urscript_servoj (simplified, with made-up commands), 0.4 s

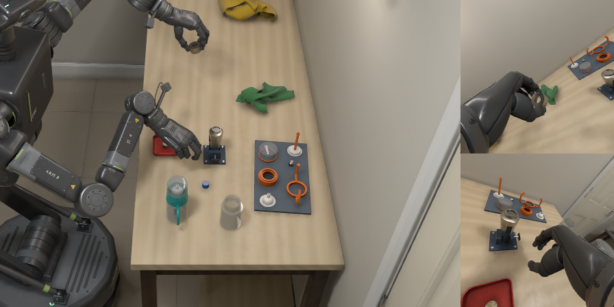R joints 59 7 -59 103 7 -108 83, 524 10 925, 22 12 -97, 91 -39 16, 33, tips 15 23 124, 24 71 126, 6 71 125, -10 41 66, -21 39 60. L joints 125 66 -98 122 63 -76 66, 494 280 1116, 29 3 -96, -95 -12 -29, 28, tips 15 -26 125, 21 -69 126, 4 -67 125, -13 -61 122, -28 -63 109. Torso joints 259. Base. Camera 719 -1328 2356, -3 69 -73, 99 12 7
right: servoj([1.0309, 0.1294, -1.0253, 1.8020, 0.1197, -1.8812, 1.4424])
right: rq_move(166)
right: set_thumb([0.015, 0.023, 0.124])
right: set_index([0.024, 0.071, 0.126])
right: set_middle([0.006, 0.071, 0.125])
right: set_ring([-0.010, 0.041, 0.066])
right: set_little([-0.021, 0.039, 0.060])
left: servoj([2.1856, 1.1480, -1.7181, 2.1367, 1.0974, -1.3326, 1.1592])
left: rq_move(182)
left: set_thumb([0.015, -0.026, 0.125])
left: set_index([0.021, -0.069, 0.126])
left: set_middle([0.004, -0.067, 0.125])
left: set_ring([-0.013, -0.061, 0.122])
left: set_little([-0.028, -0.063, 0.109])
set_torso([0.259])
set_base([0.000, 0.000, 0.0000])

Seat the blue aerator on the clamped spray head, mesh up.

right: servoj([1.1261, 0.1412, -0.9538, 1.4887, 0.2773, -1.8242, 1.2687])
right: set_index([0.023, 0.071, 0.126])
right: set_little([-0.021, 0.039, 0.059])
left: servoj([2.1863, 1.1495, -1.7177, 2.1380, 1.0978, -1.3329, 1.1590])
left: rq_move(222)
left: set_thumb([0.018, -0.049, 0.118])
left: set_index([0.020, -0.053, 0.122])
left: set_middle([0.004, -0.060, 0.122])
set_base([0.000, 0.000, -0.0003])
